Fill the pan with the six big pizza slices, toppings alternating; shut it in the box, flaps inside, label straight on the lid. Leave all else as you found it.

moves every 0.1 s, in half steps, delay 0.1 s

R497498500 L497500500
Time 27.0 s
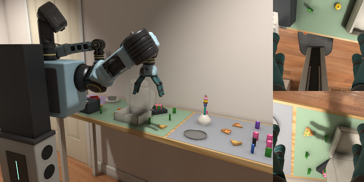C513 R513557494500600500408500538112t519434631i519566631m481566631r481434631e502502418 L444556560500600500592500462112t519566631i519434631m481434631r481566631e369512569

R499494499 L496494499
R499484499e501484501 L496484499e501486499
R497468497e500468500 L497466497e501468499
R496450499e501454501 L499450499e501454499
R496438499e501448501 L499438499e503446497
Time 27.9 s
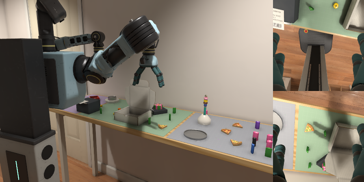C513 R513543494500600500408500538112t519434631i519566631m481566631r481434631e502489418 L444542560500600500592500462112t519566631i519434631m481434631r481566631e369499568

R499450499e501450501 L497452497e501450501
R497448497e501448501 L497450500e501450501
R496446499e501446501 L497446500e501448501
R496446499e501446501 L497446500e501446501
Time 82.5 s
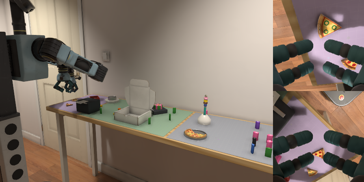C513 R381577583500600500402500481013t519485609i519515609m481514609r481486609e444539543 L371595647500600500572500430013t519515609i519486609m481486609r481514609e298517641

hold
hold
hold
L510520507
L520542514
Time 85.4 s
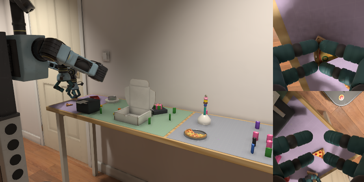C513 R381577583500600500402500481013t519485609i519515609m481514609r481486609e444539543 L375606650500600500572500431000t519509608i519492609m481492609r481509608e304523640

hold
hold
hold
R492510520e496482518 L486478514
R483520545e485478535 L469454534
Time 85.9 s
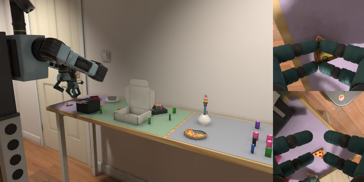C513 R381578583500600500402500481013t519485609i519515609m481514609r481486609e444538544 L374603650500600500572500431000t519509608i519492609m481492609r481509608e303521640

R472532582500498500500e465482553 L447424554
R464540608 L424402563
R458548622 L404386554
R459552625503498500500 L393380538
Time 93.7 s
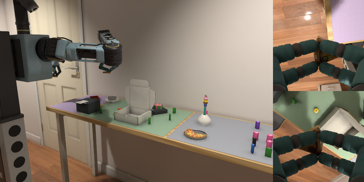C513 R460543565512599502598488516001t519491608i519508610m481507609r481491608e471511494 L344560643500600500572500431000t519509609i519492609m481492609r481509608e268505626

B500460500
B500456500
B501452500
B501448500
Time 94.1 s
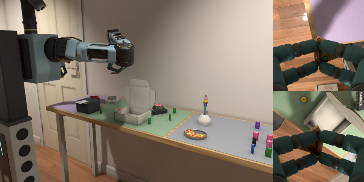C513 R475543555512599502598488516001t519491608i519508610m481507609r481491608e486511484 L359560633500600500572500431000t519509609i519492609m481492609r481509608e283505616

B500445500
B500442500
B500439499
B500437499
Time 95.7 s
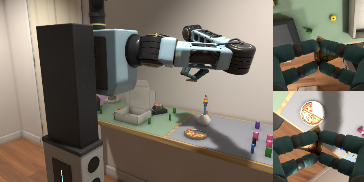C513 R572543491511599502598488515001t519491608i519508609m481507609r481491608e581511421 L456560569500600500572500431000t519509609i519492609m481492609r481509608e378505553

B500441500
B500444500
B500447500
B501451500
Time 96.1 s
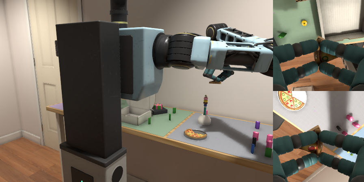C513 R593543476511599502598488515001t519491608i519508609m481507609r481491608e603511406 L477560554500600500572500430000t519509609i519492609m481492609r481509608e400505539

B501455500
B500459500
B500463500
B500467500
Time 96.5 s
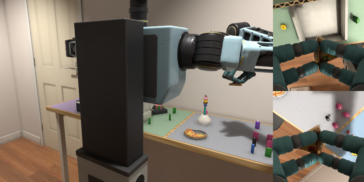C513 R610543465511599502598489515001t519491608i519508609m481507609r481491608e620511395 L494560544500600500572500430000t519509609i519492609m481492609r481509608e417505527

B500472500
B500478500
B500483500
B500488500
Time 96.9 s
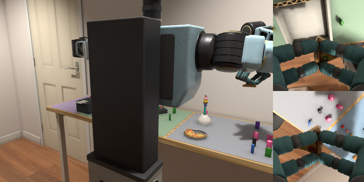C513 R619543458511599502598489515001t519491608i519508609m481507609r481491608e630511388 L504560537500600500572500430000t519509609i519492609m481492609r481509608e428505520

B500493500
hold
hold
hold
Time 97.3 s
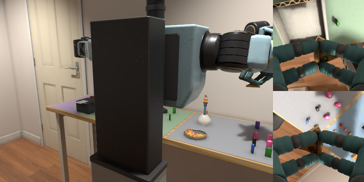C513 R621543457511599502598488515001t519491608i519508609m481507609r481491608e633511386 L505560536500600500572500430000t519509609i519492609m481492609r481509608e431505518

hold
hold
hold
L513508473501512499500
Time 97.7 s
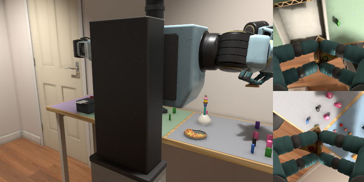C513 R621543457512599502598488515001t519491608i519508609m481507609r481491608e633511386 L505560536500600500572500430000t519509609i519492609m481492609r481509608e431505518

L526520445503526500500
L552536413504542499500
L574548393504552499500
L595556386504558499500
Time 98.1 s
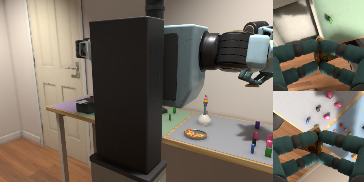C513 R621543457512599502598488515001t519491608i519508609m481507609r481491608e633511386 L511564527500600502560501420000t519509609i519492609m481492609r481509608e433505520

L608560390507560499500e626524546
L619562399507560499500e645522541
L628564410507560499500
Rt500502499i500493494r500503498 L635566423506560500500i500503498r500494495
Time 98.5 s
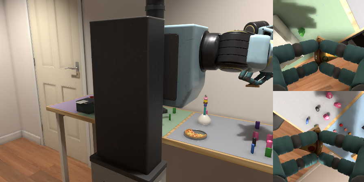C513 R621543457512599502598488515001t519491608i519508609m481507609r481491608e633511386 L529574510501600505530505405000t519509609i519492609m481492609r481509608e452509527

L640566432506560500500
L645568447506560500500
L645570461507560499500
L640568475507558499500
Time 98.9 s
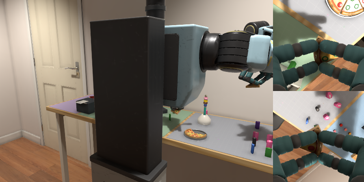C513 R621543457512599502598488515001t519491608i519508609m481507608r481491609e633511386 L552585500501600508497508400000t519509609i519492609m481492609r481508608e479515528

L627562488507554499500
L603552498507544499500
L578540506506534497500
L547524507504522499500
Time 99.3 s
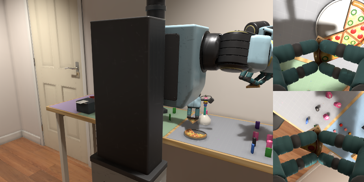C513 R621543457512599502598488515001t519491609i519508609m481507608r481491609e633511386 L572595497503599510468511406000t519509609i519492609m481492609r481508608e500520519

hold
hold
L500500503
hold
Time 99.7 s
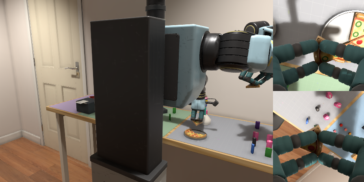C513 R621543457512599502598488515001t519491609i519508609m481507608r481491609e633511386 L576597498504599511462512408000t519509609i519492609m481492609r481508608e505521516

hold
L499516501504500496500
Rt500503497i500494495m500498499r500504497 L497532503508500494500
L497544503513500493500
L497548503513498493500
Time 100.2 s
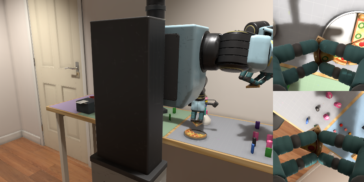C513 R621543457511599502598488515001t519491608i519508609m481507608r481491609e633511386 L577600499506599513462514409000t519509609i519492609m481492609r481508608e505522516

L499538501
L497528497
L496514493
L493506490
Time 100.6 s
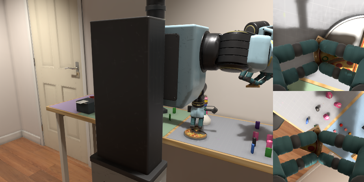C513 R621543457511599502598488515001t519491608i519508609m481507609r481491609e633511386 L577607499508598519463520409000t519509609i519492609m481492609r481508608e505525514

L491502486
L490502485r500495497
L491504489494500503500
L494504494486500506500
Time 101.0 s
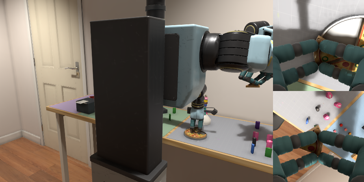C513 R621543457511599502598488515001t519491608i519508609m481507609r481491609e633511386 L576607497508598519463521409000t519509608i519492609m481492609r481508608e505526514

L497506497482500507500
L499506499482500507500
hold
Lm500504497r500496497
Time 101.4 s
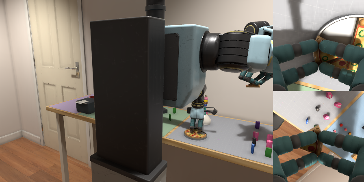C513 R621543457512599502598488515001t519491608i519508609m481507609r481491609e633511386 L576608496505599511463512408000t519508608i519492609m481492609r481508608e505526514

L499504501t500499500i500501500m500501499r500499499
L499502501499500501500t500501500i500499500m500497501r500503501
Lt500504500i500496500m500495501r500505501
L499502501t500505500i500494500m500494501r500506501
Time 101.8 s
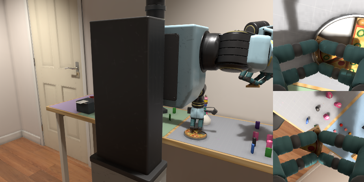C513 R621543457512599502598488515001t519491608i519508609m481507609r481491609e633511386 L575608496504600508462509408000t519508608i519492609m481493607r481508607e505527514

hold
Rt500503498m500498499r500505496 Lt500503501i500497500r500505502
hold
Lm500499500r500505503
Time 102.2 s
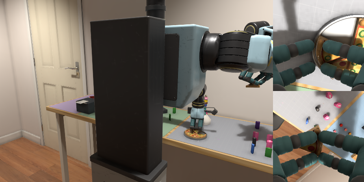C513 R621543457511599502598488515001t519491608i519508609m481507609r481491608e633511386 L576609496503600508462509408010t519513608i519487609m481487608r481511606e505527514

Li500499500m500499500r500502501
Lm500499500
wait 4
L494500503
hold
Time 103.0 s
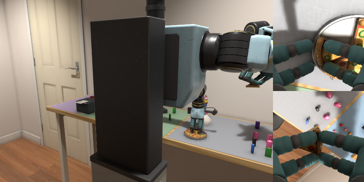C513 R621543457511599502598488515001t519491608i519508609m481507609r481491608e633511386 L576609496503600508462509408012t519514608i519485609m481486609r481515609e505527514

hold
hold
hold
L497492500r500500501
L497482500
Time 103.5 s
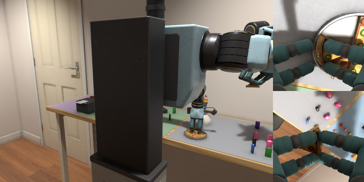C513 R621543457511599502598488515001t519491608i519508609m481507609r481491608e633511386 L575609497503600508462509408012t519514608i519485609m481486609r481515609e505527514

L497468500
R493502501 L494456500500496500500
R479522513 L486446509499478496500
R462550527 L475440520496452490500
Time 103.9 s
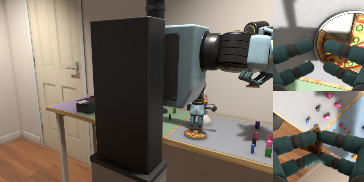C513 R621543457511599502598488515001t519491608i519508609m481507609r481491608e633511386 L575603497504600508464509407012t519514608i519485609m481486609r481515610e504525515

R438582549 L459426536491420486500
R418608566500502500500 L447412548486394483500
R404624574 L440404556481378482500
R399632577i500495496 L434402558479372482500
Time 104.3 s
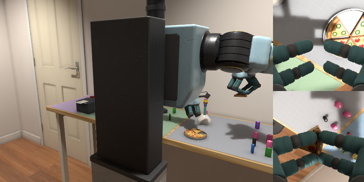C513 R611557466512599501598488515001t519491608i519508609m481507609r481491608e633517394 L569591503509599505509505401012t519514608i519485609m481486609r481515610e495521522

R397634576503502500500 L433402560477370483500
R400636576e457568595 L431406561476368485500
R407630569 L430408563472368486500
R417622561 L430410563470368487500
